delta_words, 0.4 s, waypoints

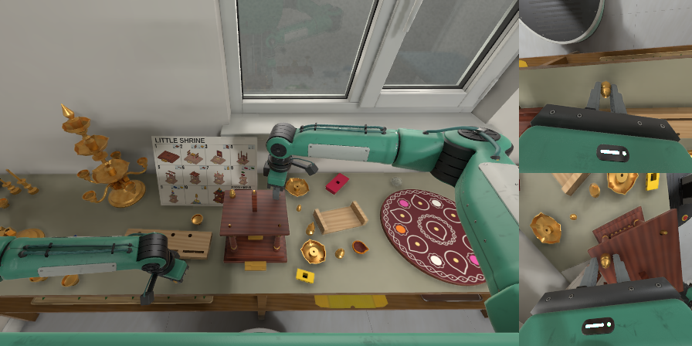R 59 551 430, 0 100 -1, -26 -1 -97, 29. L -269 735 220, 0 100 0, -97 0 24, 18. Base. Head 0 47. Camera 769, 0 73 68, 100 0 0

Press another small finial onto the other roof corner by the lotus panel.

R up 3 ccw 1 L down 1 tipnear 1 ccw 1 close 17 B500500500 E500500
